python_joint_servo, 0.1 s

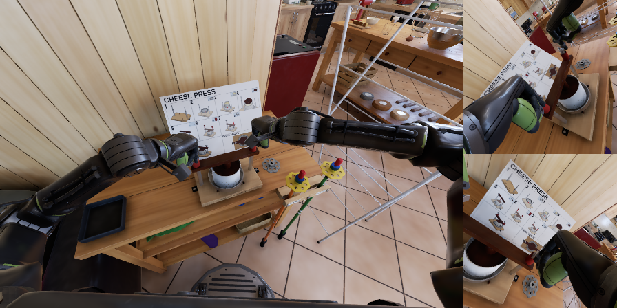R joints 89 42 -93 119 43 -63 67, 502 -70 203, 19 7 -98, 90 37 20, 0, tips 21 44 80, 18 45 124, 6 43 75, -10 40 66, -22 39 59. L joints 41 48 -41 139 39 -82 43, 420 127 200, 20 -9 -98, -89 39 -22, 0, tips 21 -44 81, 18 -50 125, 6 -44 75, -10 -40 66, -22 -39 60. Torso joints 436. Base. Head 2 49. Camera 102 1 602, 66 2 -75, 3 -100 0
right.servo_j([1.558, 0.728, -1.624, 2.083, 0.754, -1.103, 1.173])
right.gripper.move(0.000)
right.move_thumb(0.021, 0.044, 0.080)
right.move_index(0.018, 0.045, 0.124)
right.move_middle(0.006, 0.043, 0.075)
right.move_ring(-0.010, 0.040, 0.066)
right.move_little(-0.022, 0.039, 0.059)
left.servo_j([0.721, 0.842, -0.718, 2.423, 0.683, -1.423, 0.753])
left.gripper.move(0.000)
left.move_thumb(0.021, -0.044, 0.081)
left.move_index(0.018, -0.050, 0.125)
left.move_middle(0.006, -0.044, 0.075)
left.move_ring(-0.010, -0.040, 0.066)
left.move_little(-0.022, -0.039, 0.060)
torso.move(0.436)
base.move(0.000, 0.000, 0.000)
head.move(0.034, 0.852)

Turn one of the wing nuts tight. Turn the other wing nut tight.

right.servo_j([1.558, 0.726, -1.624, 2.084, 0.753, -1.104, 1.174])
right.move_thumb(0.022, 0.044, 0.081)
right.move_index(0.017, 0.045, 0.123)
right.move_ring(-0.010, 0.040, 0.067)
right.move_little(-0.022, 0.039, 0.060)
left.servo_j([0.718, 0.850, -0.714, 2.426, 0.686, -1.424, 0.752])
left.move_thumb(0.022, -0.045, 0.081)
left.move_index(0.019, -0.039, 0.121)
left.move_middle(0.006, -0.044, 0.074)
left.move_little(-0.022, -0.039, 0.061)
head.move(0.031, 0.851)
